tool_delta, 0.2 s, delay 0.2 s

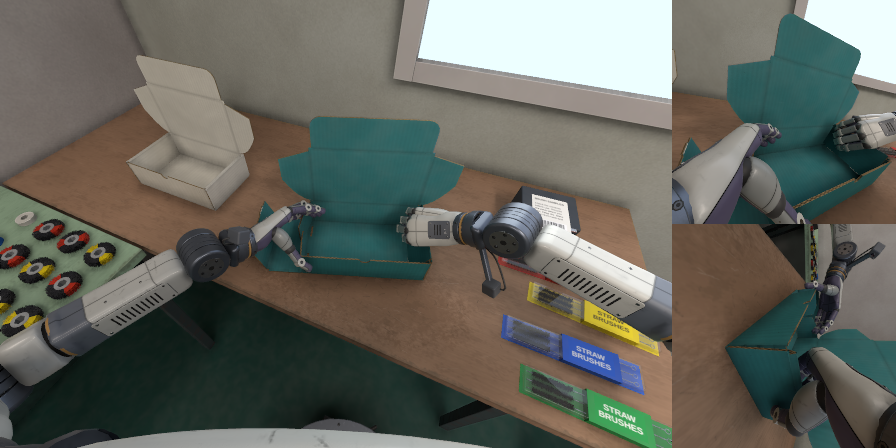R 180 519 405, 0 74 67, -100 1 -1, 18, tips 13 22 123, 21 57 125, 4 55 123, -12 54 122, -28 56 110. L -45 494 371, 81 58 0, -16 22 -96, 96, tips 16 20 119, 21 -112 120, 4 -112 122, -13 -114 118, -29 -112 97. Base. Head 3 50. Camera 564, 0 77 64, 100 0 0

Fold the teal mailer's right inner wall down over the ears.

R508493510505486495482t507527493i499481494m501492499r500494500l500493499 L495501503499501496500t500500500i500501500m500500500r491498499l504509506 B500500500 E501500
